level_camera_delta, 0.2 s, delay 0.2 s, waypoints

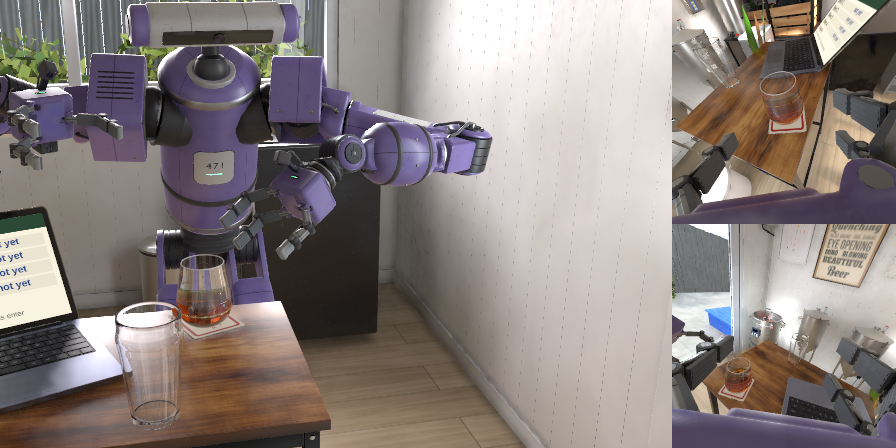R -405 262 1226, 69 16 -71, -72 2 -70, 128. L -139 454 1272, -62 52 -59, -69 0 73, 128. Camera 1468, 0 31 95, 100 -1 0

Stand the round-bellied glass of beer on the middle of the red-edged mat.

R500500500500500500500 L505491505502500499500
